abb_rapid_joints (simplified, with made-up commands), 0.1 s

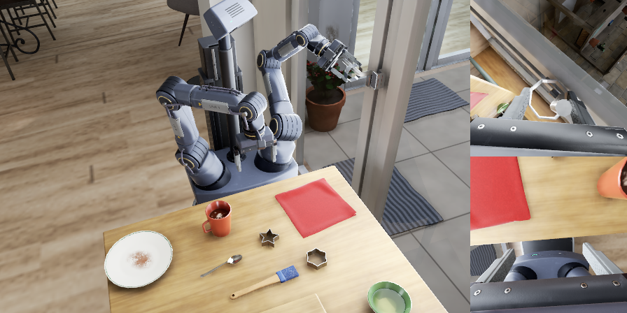R joints -46 19 -6 77 -13 97 40, 375 -35 149, 0 0 -100, 0 -100 0, 110. L joints 1 -62 1 109 -35 62 133, 173 416 273, 83 42 -37, 1 64 77, 60. Torso joints 215. Camera 1352 -339 1064, -74 18 -65, 30 95 -8
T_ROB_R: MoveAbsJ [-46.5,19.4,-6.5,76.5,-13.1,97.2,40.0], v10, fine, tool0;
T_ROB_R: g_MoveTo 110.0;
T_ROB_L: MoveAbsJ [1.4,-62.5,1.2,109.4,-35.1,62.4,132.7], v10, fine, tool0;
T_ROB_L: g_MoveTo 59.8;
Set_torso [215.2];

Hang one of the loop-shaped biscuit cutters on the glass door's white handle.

T_ROB_L: MoveAbsJ [1.7,-61.9,1.2,109.9,-35.1,61.4,133.2], v60, fine, tool0;
T_ROB_L: g_MoveTo 89.8;
